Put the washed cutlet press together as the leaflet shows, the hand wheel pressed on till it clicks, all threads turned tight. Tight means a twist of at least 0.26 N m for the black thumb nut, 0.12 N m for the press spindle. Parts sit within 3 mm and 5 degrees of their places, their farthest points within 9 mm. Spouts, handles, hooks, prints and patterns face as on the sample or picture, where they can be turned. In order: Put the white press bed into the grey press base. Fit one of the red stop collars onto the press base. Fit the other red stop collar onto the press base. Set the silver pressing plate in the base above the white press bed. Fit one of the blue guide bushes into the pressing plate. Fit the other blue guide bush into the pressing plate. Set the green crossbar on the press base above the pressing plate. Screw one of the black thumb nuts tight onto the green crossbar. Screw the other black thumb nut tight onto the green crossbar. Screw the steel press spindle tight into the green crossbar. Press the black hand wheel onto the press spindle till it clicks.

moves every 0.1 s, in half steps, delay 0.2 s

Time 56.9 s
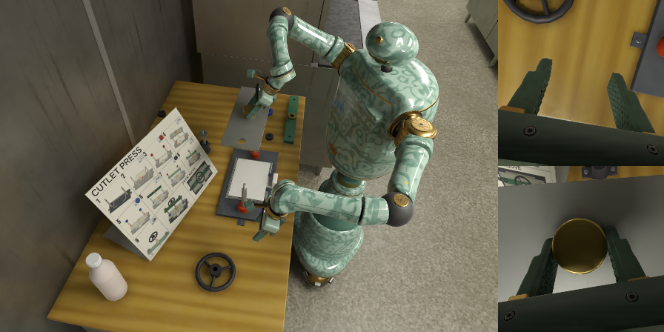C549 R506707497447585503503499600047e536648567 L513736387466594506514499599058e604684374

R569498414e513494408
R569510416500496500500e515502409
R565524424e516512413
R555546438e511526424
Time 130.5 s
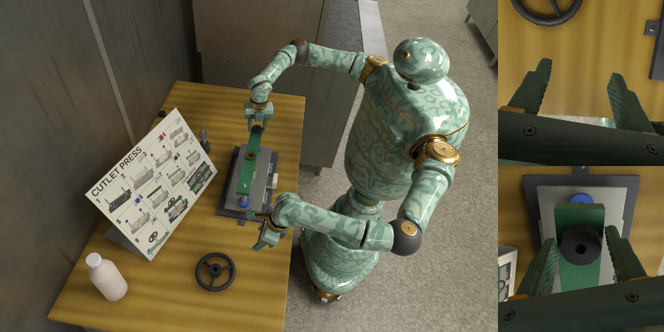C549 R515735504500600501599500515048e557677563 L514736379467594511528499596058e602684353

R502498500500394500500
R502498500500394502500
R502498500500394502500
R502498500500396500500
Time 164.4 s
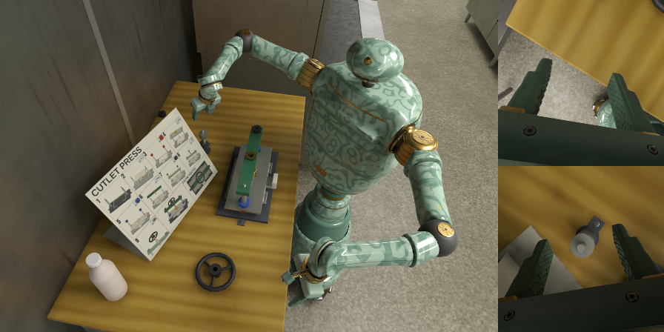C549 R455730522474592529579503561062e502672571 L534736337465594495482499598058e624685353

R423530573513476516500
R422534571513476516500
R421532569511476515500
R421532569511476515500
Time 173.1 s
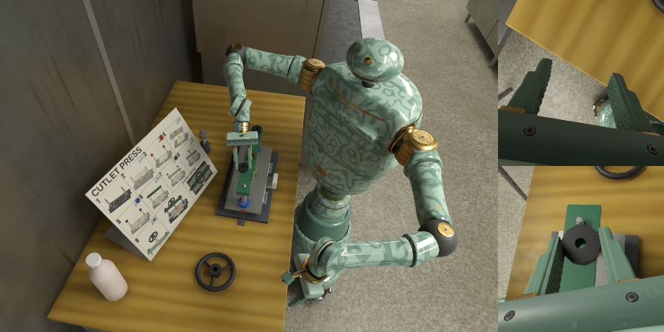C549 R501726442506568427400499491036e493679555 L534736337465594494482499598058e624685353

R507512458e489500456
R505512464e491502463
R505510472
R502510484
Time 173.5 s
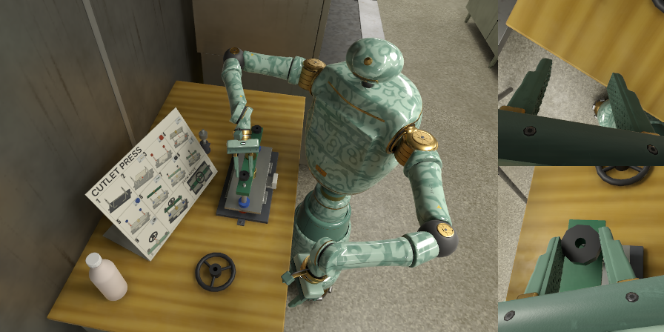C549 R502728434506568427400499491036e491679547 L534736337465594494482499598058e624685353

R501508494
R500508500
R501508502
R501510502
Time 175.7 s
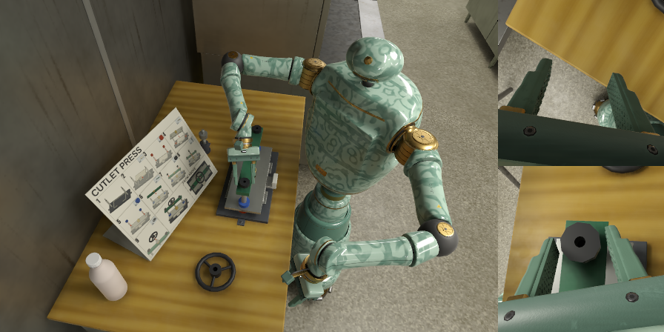C549 R502733431505577437400500491049e490677537 L534736337465594494482499598058e624684353

R501502502538500504500
R501502502538500504500
R501502502538500504500
R501502502536500503500
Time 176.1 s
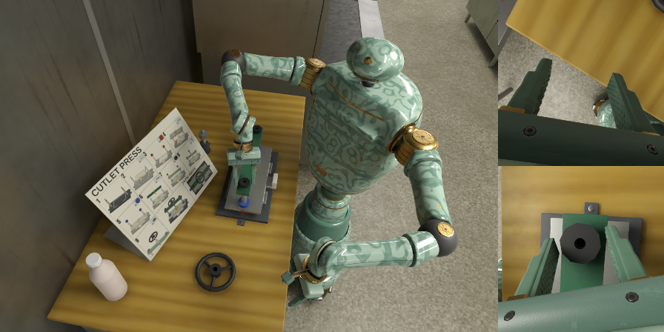C549 R502734432503592461400499491049e491668524 L534736337465594494482499598058e624684353

R500502502536500503500
R501502504538500504500
R501500502530500504500
hold
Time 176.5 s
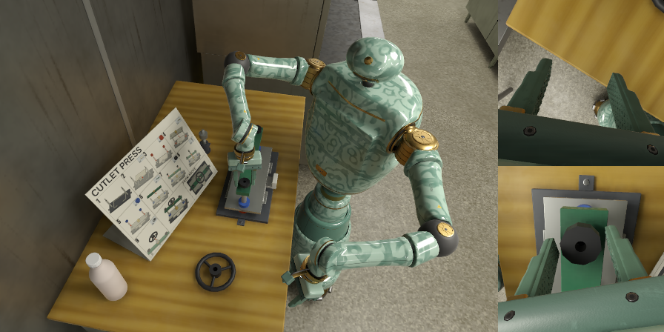C549 R502734432501599487400500491049e495662510 L534736337465594494482499598058e624684353

hold
hold
hold
R502500500500468500500
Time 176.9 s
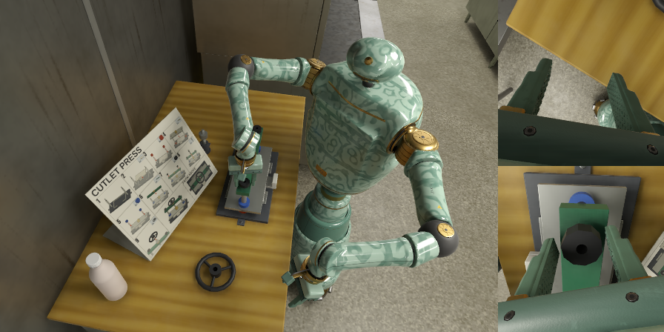C549 R502734432499600501400499491049e498660502 L535736336465594495482499598058e624684353

R502502500500434500500
R500502500500412500500
R500500502500402500500
R500498502500398500500
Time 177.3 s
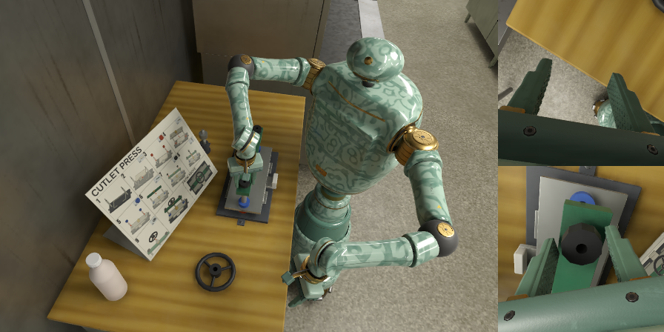C549 R502734433499600501403499475049e498660502 L534736337465594495482499598058e624684353

R502498500498396500500
R502500500498396500500
R500500502500394502500
R500500502500394502500
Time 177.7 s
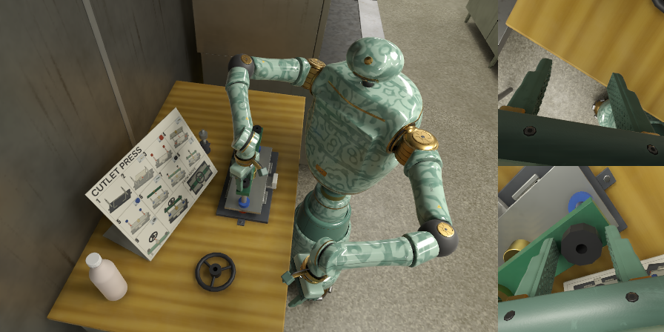C549 R502734433499600501443500418049e498660502 L534736337465594494482499598058e624684353

R502498500500396500500
R502498500500396500500
R500500500500396500500
R500500500500406500500
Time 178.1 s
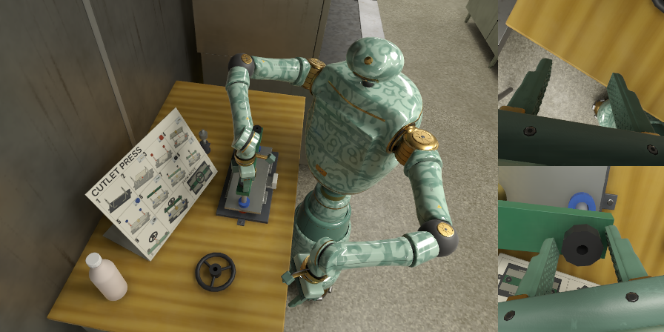C549 R502735433499600501527501404049e498659502 L534736337465594494482499598058e624684353

R502500500500422500500
R502498500500454500500
hold
hold
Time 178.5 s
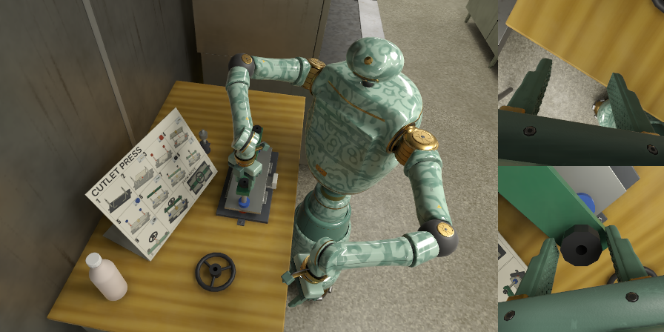C549 R502735433499600501582501443049e498659502 L534736337465594494482499598058e624684353

R500500502500500500460
R500500502500500500460
R500500500500500500465
hold
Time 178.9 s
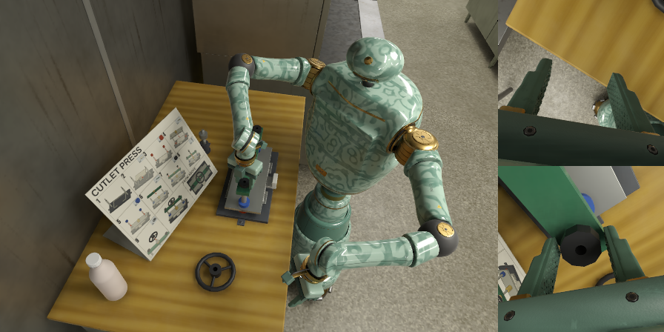C549 R502734433500600501586501449035e498659502 L534736337465594494482499598058e624684353

R500500500500506502500
R500500500500532500500e502496500
R500500502500562500500
R500500502500584500500
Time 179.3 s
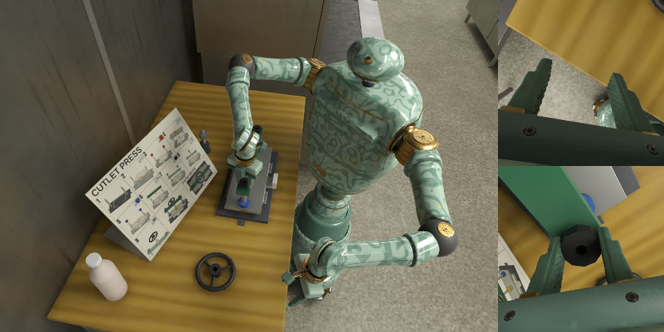C549 R502734433499600501585501448034e498659502 L534736337465594494482499598058e624684353

R500500502500598500500
R500500502500602500500
R500500502500604500500
R500500502500602500500
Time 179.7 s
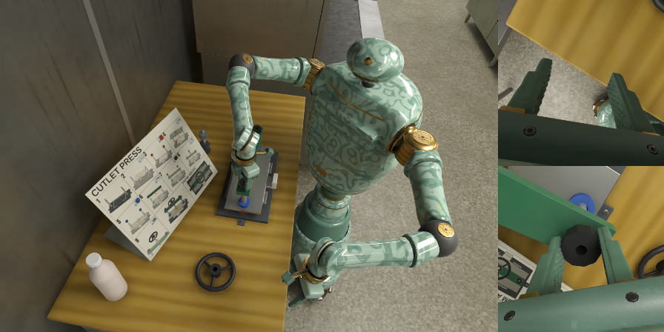C549 R502735433499600500543501410034e498659502 L535736337465594495482499598058e624684353

R500500502500602500500
R500500502500604498500
R500500502500602498500
R500500502500602498500
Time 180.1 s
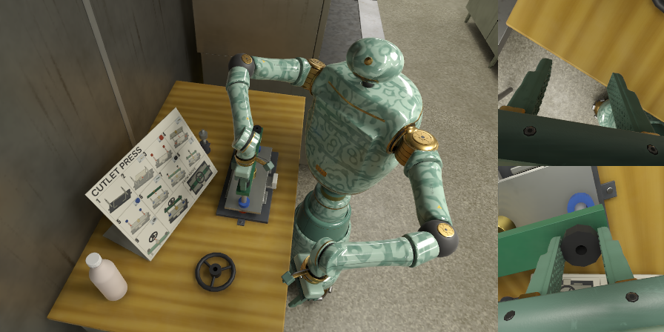C549 R502735432499600500469500405034e498659502 L535736337465594495482499598058e624684353

R501500504500602498500e502494499
R501500504500604498500
R501500504500604498500
R501500504500604498500
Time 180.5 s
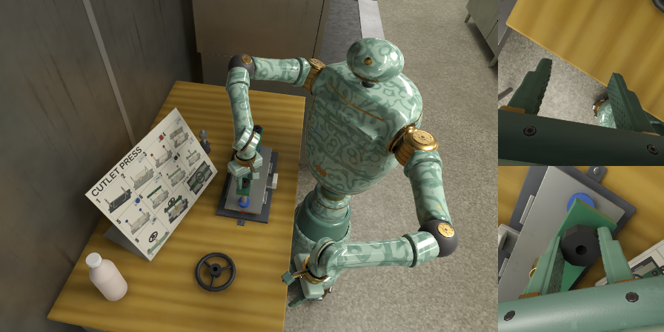C549 R502735432498600500412499453034e498659502 L534736337465594495482499598058e624685353

R501500504500604498500
R501500502500604498500
R501500502499602498500
R501500502499602498500
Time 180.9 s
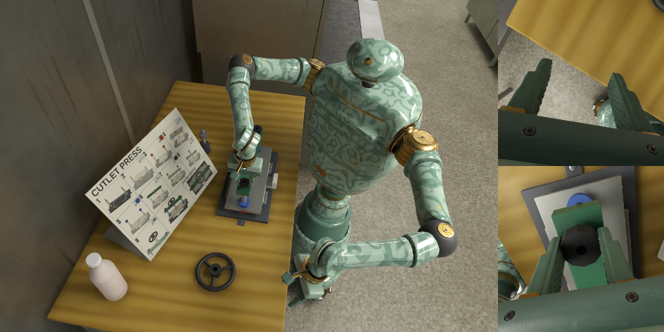C549 R502735432498600501404498527034e498659502 L534736336465594495482499598058e624685353

R501500502499602498500
R503500503499602498500
R503500503499602498500
R503500503499604498500
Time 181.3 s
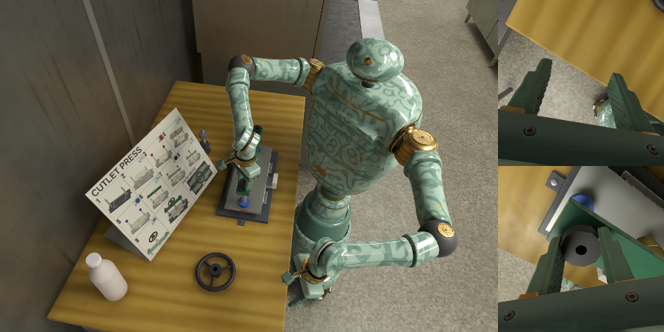C549 R502735432498600501449498586034e498660502 L534736337465594495482499598058e624685353

R503500503499604498500
R503500503498604500500
R501500502498604500500
R501500502498604500500
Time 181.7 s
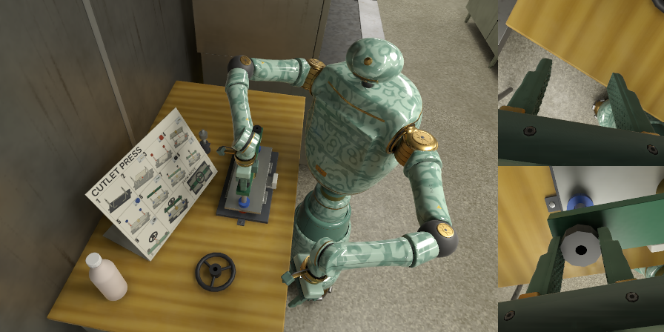C549 R502735433499600501522499597034e498661502 L534736337465594495482499598058e624685353

R502500500498602500500
R502500500500602500500
R502500500500600500500
R502500500498584500500
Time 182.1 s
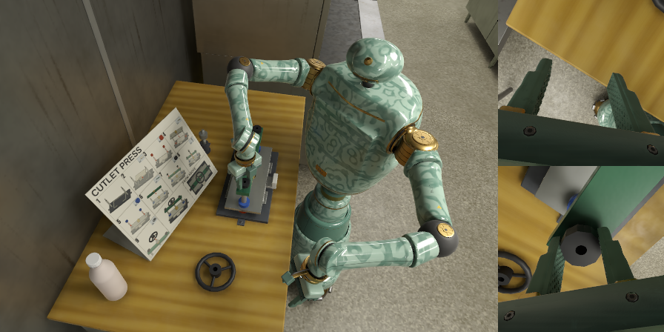C549 R502735433499600501578500563034e497662503 L534736337465594495482499598058e624685353

R502500500500568500500
R501500502500550500500e488538507
R500500502498526500500
hold
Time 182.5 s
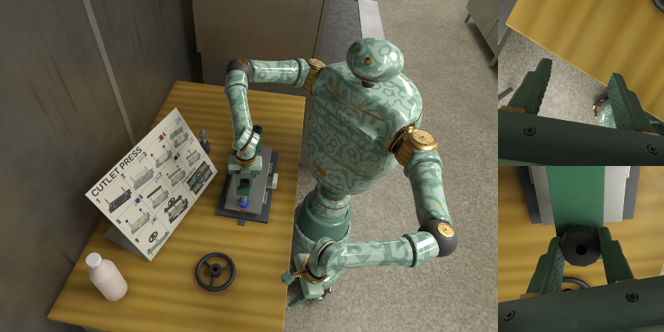C549 R502735433499600501600501494034e497664503 L534736337465594495482499598058e624685353

hold
hold
R500500500500498500514
hold
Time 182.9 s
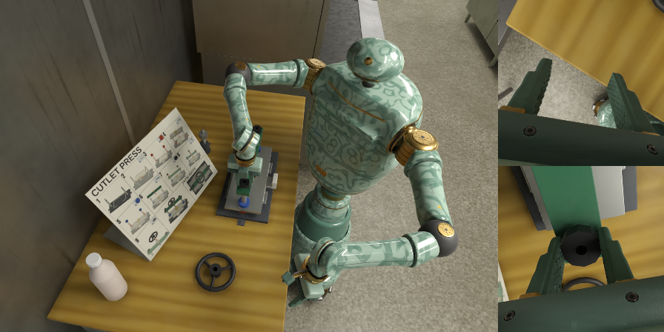C549 R502735433499600501599501483034e495668504 L535736337465594495482499598058e624684353

hold
R502498500
R502498500498486500500
R501498502500456500500
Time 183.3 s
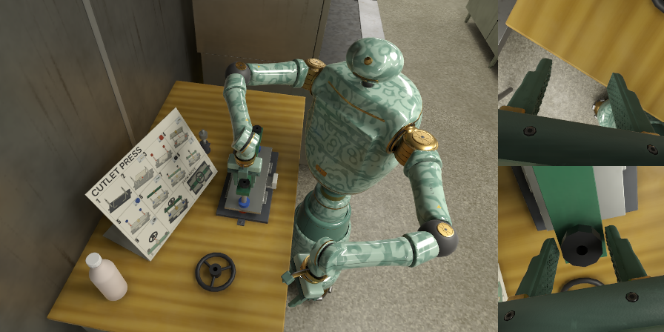C549 R502735433499600501599501484048e495668503 L534736337465594495482499598058e624684353

R501498502500426500500
R500498500500406500500
R500500500500398500500
R502500500500396500500
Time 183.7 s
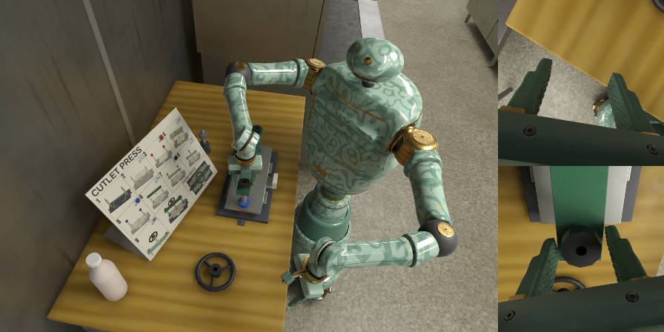C549 R502735433499600501600501505048e495667504 L534736337465594494482499598058e624684353

R502498500498394501500
R500498500498396501500
R500500502500396500500
R501500502500396500500
